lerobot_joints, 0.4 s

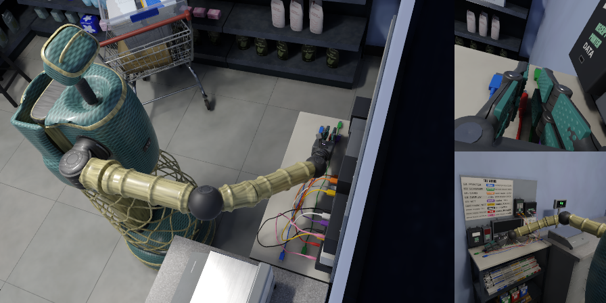R joints 95 4 59 64 24 -31 73, 888 329 47, 5 95 -32, 100 -5 0, 16. Torso joints 652. Base. Camera 1036 -681 1503, -31 46 -83, 92 35 -15
{"j1.pos": 94.6, "j2.pos": 4.1, "j3.pos": 59.1, "j4.pos": 63.8, "j5.pos": 23.8, "j6.pos": -31.2, "j7.pos": 72.6, "grip.pos": 14, "t1.pos": 651.8, "forward.pos": 0.0, "left.pos": 0.0, "turn_left.pos": 0.0}

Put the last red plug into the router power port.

{"j1.pos": 93.1, "j2.pos": 4.0, "j3.pos": 59.3, "j4.pos": 63.1, "j5.pos": 23.9, "j6.pos": -30.8, "j7.pos": 71.5, "grip.pos": 14, "t1.pos": 651.9, "forward.pos": 0.0, "left.pos": 0.0, "turn_left.pos": 0.0}
